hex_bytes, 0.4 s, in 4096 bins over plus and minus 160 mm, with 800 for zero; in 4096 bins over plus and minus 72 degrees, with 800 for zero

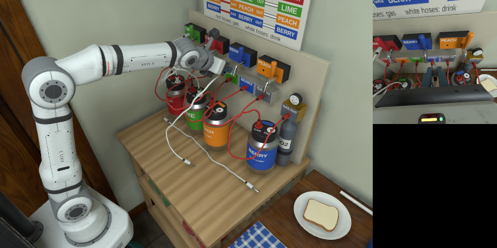R 96 511 838, 60 60 53, 66 0 -75, 14. Base. Camera 966, -6 67 74, 100 9 0

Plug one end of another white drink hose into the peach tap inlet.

8B9A00B767BD81C838FF0800800800
